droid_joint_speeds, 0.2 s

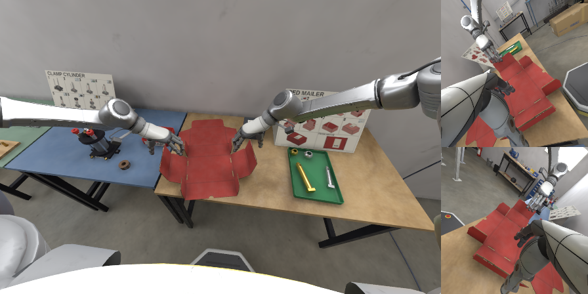R joints 92 48 -118 90 -23 34 88, 576 -66 149, 0 0 -100, -19 98 0, 91, tips 9 -6 134, 23 109 136, 6 94 135, -13 79 130. L joints 74 82 -105 105 -42 33 100, 508 281 149, 0 0 -100, -19 98 0, 104, tips 9 10 133, 24 -111 135, 6 -112 135, -11 -113 131. Torso joints 775. Base. Head 6 50. Camera 133 10 669, 64 7 -77, 11 -99 0

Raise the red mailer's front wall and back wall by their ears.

[0.00, 0.00, 0.00, 0.00, 0.00, 0.00, 0.00, 0.02, -0.005, -0.001, 0.000, 0.000, 0.000, 0.000, 0.000, 0.039, -0.001, 0.009, -0.012, -0.001, 0.00, 0.00, 0.00, 0.00, 0.00, 0.00, 0.00, 0.00, 0.000, 0.000, 0.000, 0.000, 0.000, 0.000, 0.000, 0.000, 0.000, 0.000, 0.000, 0.000, 0.000, 0.000, 0.000, 0.00, 0.00, 0.00]
